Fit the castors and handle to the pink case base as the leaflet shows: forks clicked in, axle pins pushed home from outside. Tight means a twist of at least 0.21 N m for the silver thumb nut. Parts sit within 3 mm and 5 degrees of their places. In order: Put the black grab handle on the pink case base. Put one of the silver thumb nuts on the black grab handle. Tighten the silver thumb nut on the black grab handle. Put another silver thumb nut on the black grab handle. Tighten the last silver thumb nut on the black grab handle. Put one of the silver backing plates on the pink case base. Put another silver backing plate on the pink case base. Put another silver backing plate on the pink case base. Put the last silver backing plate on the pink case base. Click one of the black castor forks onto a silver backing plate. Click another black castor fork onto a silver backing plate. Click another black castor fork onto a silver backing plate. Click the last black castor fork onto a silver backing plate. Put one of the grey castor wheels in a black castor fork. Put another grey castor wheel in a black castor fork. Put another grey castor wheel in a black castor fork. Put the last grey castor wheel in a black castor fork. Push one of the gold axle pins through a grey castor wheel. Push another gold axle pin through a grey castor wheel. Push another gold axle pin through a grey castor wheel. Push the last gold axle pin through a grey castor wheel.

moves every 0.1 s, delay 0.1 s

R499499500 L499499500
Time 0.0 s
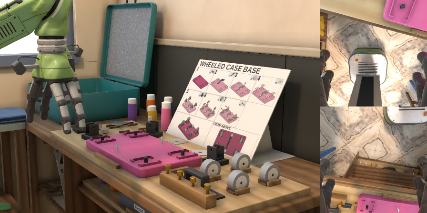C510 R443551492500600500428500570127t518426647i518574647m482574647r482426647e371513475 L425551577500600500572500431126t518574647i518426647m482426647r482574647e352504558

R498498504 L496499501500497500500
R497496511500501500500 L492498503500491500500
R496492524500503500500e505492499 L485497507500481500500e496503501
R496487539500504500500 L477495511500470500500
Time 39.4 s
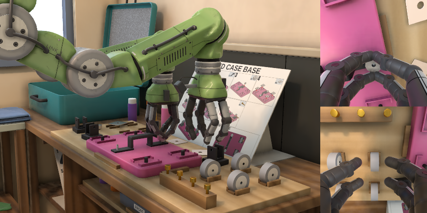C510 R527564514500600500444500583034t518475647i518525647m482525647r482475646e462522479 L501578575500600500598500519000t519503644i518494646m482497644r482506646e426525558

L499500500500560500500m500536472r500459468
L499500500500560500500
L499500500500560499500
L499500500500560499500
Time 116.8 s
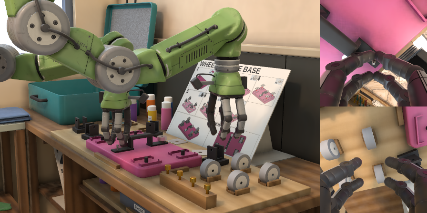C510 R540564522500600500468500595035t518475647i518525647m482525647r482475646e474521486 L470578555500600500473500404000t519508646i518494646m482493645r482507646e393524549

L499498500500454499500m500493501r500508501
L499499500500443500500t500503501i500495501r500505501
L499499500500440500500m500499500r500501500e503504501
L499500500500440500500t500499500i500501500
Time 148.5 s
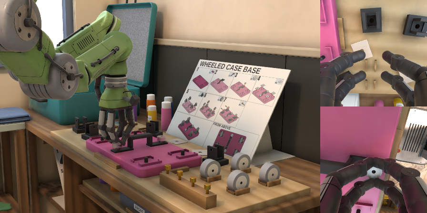C510 R470578555500600501421501438000t519496646i518504646m482505646r482496645e443525483 L456564623500600500445500583024t519520646i518480647m482480647r482520647e405529572

R499501499499561500500
R499501499500561500500
R500501499500561500500
R500501499500560500500
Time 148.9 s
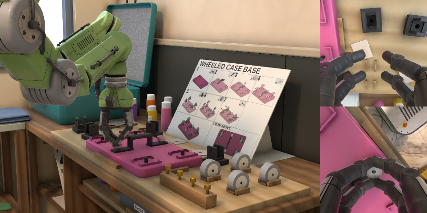C510 R470578555501600500402501520000t519496646i518504646m482505645r482496645e443528483 L456564623500600500445500583024t519520646i518480647m482480647r482520647e405529572

R500501499500561500500
R499501499500561500500
R500501499500561500500
R500501499500561500500
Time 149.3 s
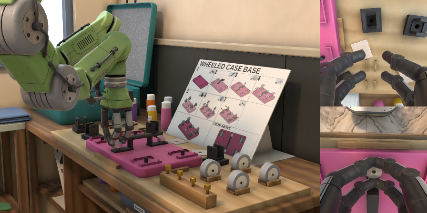C510 R470578555501600500450500587000t519496646i518504646m482505646r482496645e443531484 L456564623500600500445500583024t519520646i518480647m482480647r482520647e405529572

R500501499501561500500
R500501499501557500500
R500501499500537500500
R500501499500515500500
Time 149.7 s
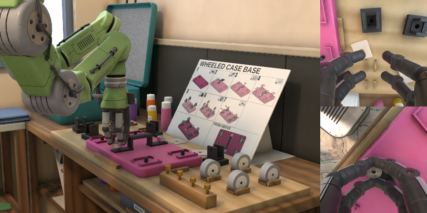C510 R470578555501600500532500595000t519496646i518504646m482505646r482496645e443534484 L456564623500600500445500583024t519520646i518480647m482480647r482520647e405529572

hold
hold
R500498499i500459467r500539469
R500494499500497500500t500522486i500468478m500468479r500530479
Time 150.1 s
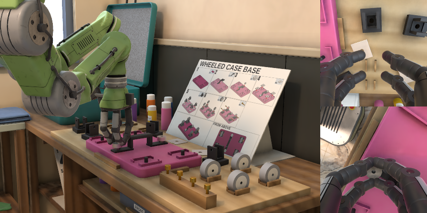C510 R470578555500600500544500590000t519496646i518504646m482505645r482496645e443534484 L456564623500600500445500583024t519520646i518480647m482480647r482520647e405529572

R500495499500477500500t500505496i500489493m500489494r500509494
R499497499500454500500t500493500i500506500m500506500r500493501
R499499499500442500500t499493501i500509501m500508501r500492501
R499499499500441500500
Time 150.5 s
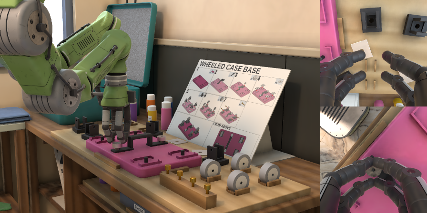C510 R470577555500600500513500599000t519493646i518505645m482506646r482494645e443533484 L456564624500600500445500583024t519520646i518480647m482480647r482520647e405529572

R500499499500440500500i500505501
R500500499500439500500t500499500
R500500499500440500500
R499500499500440500500
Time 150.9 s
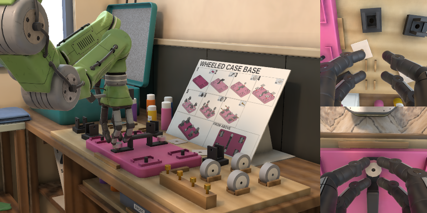C510 R470577555500600500442500582010t518488647i518513647m482513647r482488646e443531484 L456564623500600500445500583024t519520646i518480647m482480647r482520647e405529572

R500499499500440500500
R500499499500440500500
R500499499500440500500
R499500499500440500500
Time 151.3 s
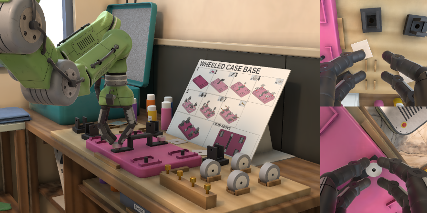C510 R470577555500600500400500499010t518487647i518513647m482513647r482487646e443528484 L456564624500600500445500583024t519520646i518480647m482480647r482520647e405529572

R499499499501440500500
R499499499501440500500
R500499499500440499500
R499500498500440500500
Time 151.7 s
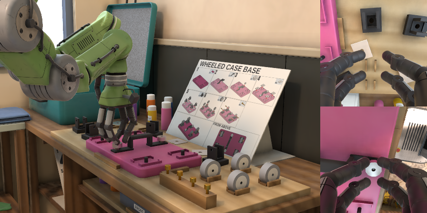C510 R470577555500600500435500424010t518487647i518513647m482513647r482487646e443525483 L456564624500600500445500583024t519520646i518480647m482480647r482520647e405529572

R500500499500440500500
R500500499500440500500
R500499499500440500500
R499499499500440500500
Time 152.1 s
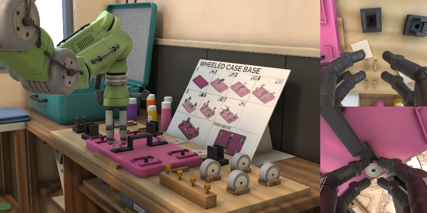C510 R470577555500600500516500401010t518487647i518513647m482513647r482487646e443522483 L456564623500600500445500583024t519520646i518480647m482480647r482520647e405529572

R500499499501440500500
R499500499501440500500
R500499499500440500500
R499500498500441500500
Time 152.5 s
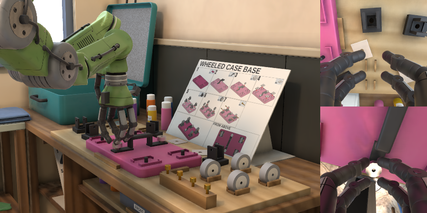C510 R470577555500600500585500447010t518487647i518513647m482513647r482487646e442519482 L456564624500600500445500583024t519520646i518480647m482480647r482520647e405529572

R500501499500448500500
R500504499500455500500
R500505499500462500500
R499505498500476500500
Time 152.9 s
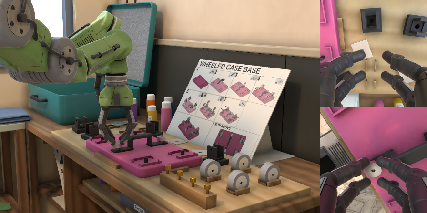C510 R470577555501600500598499520009t518487647i518512646m482513647r482487646e442516482 L456564623500600500445500583024t519520646i518480647m482480647r482520647e405529572

hold
hold
Ri500503501
R500500499500500500500t500503500i500499501m500497500r500502500
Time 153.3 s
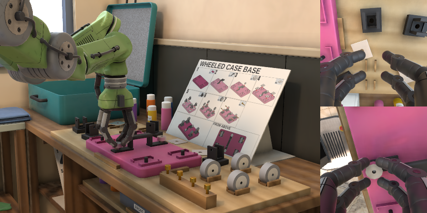C510 R470579554501600500592499540008t518487647i518511646m482513647r482487646e442514482 L456564624500600500445500583024t519520646i518480647m482480647r482520647e405529572

Rt500505500i500497501m500495500r500505500
Rt500505500i500496500m500495500
Rt500505500i500494500m500495500r500505500
Rt500505500m500495500r500505500
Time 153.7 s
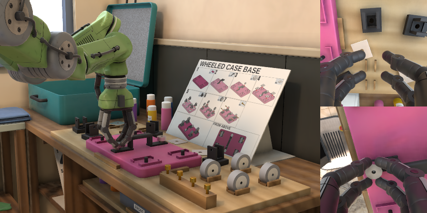C510 R470579555501600500591499540002t518491647i518509647m482509647r482491647e442514482 L456564624500600500445500583024t519520646i518480647m482480647r482520647e405529572

Rt500508497i500489496m500490496r500510496
Rt500520489i500473484m500473484r500527485
Rt500525485i500465477m500465477r500534478
Ri500469479m500467478r500532479
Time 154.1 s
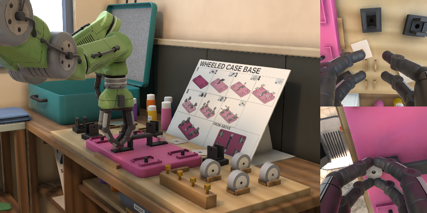C510 R470579555501600500592499540000t519496646i518504646m482506647r482495646e442514482 L456564624500600500445500583024t519520646i518480647m482480647r482520647e405529572

Rr500529481
R500500499500504500500t499523485i500468478m500467477r500530479
R500500499500524500500t499526483i500465474m500463473r500534475
R500501499500545500500t499529480i500462470m500460468r500537471
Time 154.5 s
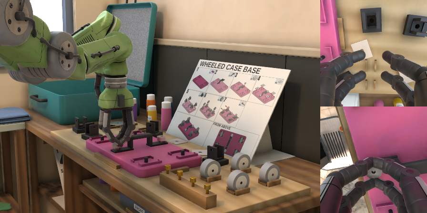C510 R470578555501600500592499539000t519496646i518503645m482505646r482498645e442514482 L456564623500600500445500583024t519520646i518480647m482480647r482520647e405529572

R500501499500557500500t499530479i500460468m500458466r500538469
R500501499500560500500
R500501499500561500500t499531478
R499501499500561500500
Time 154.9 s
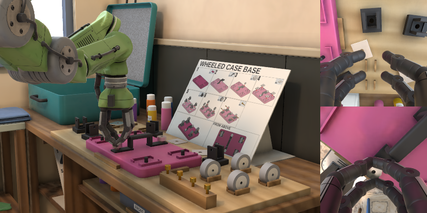C510 R470578555500600500595500468000t519495646i518503645m482504646r482499644e442517482 L456564623500600500445500583024t519520646i518480647m482480647r482520647e405529572

R499501499500561500500
R499501499500561500500
R499501499500561500500m500457465
R499501499500560500500
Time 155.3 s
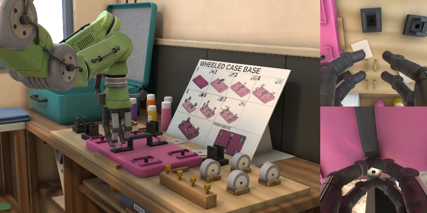C510 R470578555500600500537500407000t519496646i518502645m482506647r482499644e443521482 L456564623500600500445500583024t519520646i518480647m482480647r482520647e405529572

R499501499500560499500
R499501499500561500500m500456464
R499501499500561500500
R499501499500560500500
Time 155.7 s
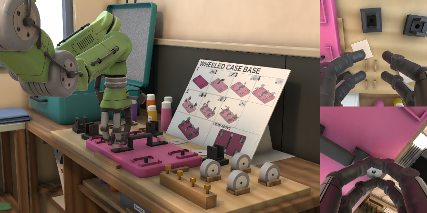C510 R470578555500600500454500411000t519495647i518502645m482507647r482499644e443524483 L456564623500600500445500583024t519520646i518480647m482480647r482520647e405529572

R499501499500560500500
R499501499500561500500
R500502499500561500500
R500502499500561500500
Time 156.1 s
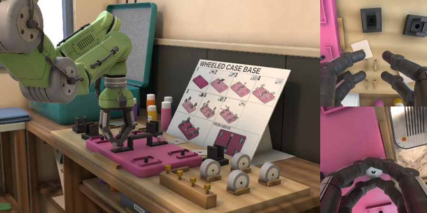C510 R470578555500600500403501477000t519494647i518502645m482507647r482499644e443527483 L456564623500600500445500583024t519520646i518480647m482480647r482520647e405529572

R500501499500561500500
R500502499500560500500
R500501499500561500500
R500501499500561500500
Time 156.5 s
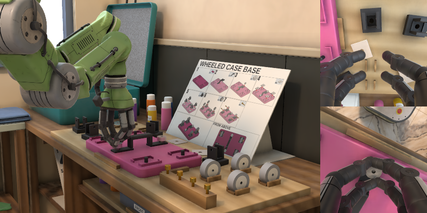C510 R470578555501600500419500559000t519494647i518502645m482507647r482499644e443530484 L456564623500600500445500583024t519520646i518480647m482480647r482520647e405529572

R500501499500560500500
R500501499501560500500
R500501499501561500500
R500501499500557500500
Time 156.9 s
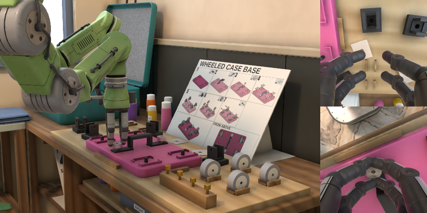C510 R470578555500600500480500598000t519494647i518502645m482507647r482499644e443533484 L456564624500600500445500583024t519520646i518480647m482480647r482520647e405529572

R500502499500537500500
hold
hold
hold
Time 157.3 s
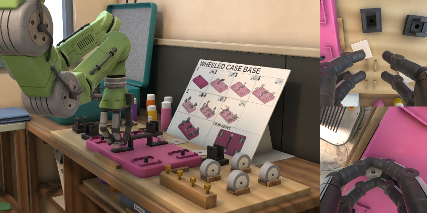C510 R470578555501600501544499590000t519494647i518502645m482507647r482499644e443535484 L456564623500600500445500583024t519520646i518480647m482480647r482520647e405529572

R500498498t499530480i500464473m500459468r500534475
R500495498499497501500t499517490i500480488m500475484r500518489
R500495499500477501500t500500497i500502499m500497496r500497500
R499497500500455500500t500494500i500511502m500506499r500488503
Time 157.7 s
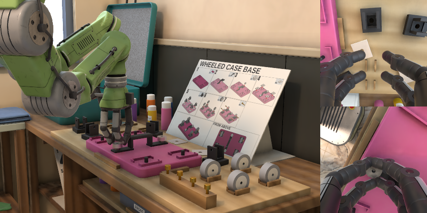C510 R470578555501600500543499590000t519494647i518502645m482507647r482499644e443534484 L456564624500600500445500583024t519520646i518480647m482480647r482520647e406529572

R499499499500442500500i500510502
R499499499500440500500
R500499499500440500500t500498500
R500500499500440500500
